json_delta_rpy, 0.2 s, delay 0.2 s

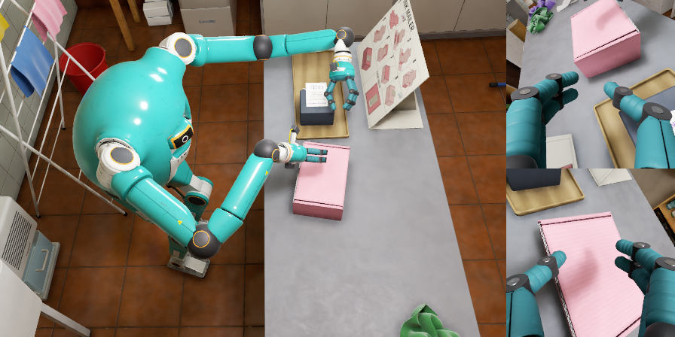R 571 35 145, 46 56 -69, 89 -23 40, 60, tips 0 -39 146, 12 38 147, -12 38 147. L 621 258 137, 14 -86 -49, -89 10 -44, 31, tips 0 25 146, 12 -22 147, -12 -23 147. Base. Camera 706 -810 1386, -21 51 -84, 96 27 -7

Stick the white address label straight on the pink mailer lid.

{"right": {"position": {"x": 25.3, "y": -6.2, "z": 3.4}, "rotation": {"roll": 0.2, "pitch": 3.2, "yaw": 2.2}}, "left": {"position": {"x": -25.5, "y": 37.9, "z": -1.1}, "rotation": {"roll": -1.0, "pitch": -11.7, "yaw": -3.9}, "grip": 0.22}}
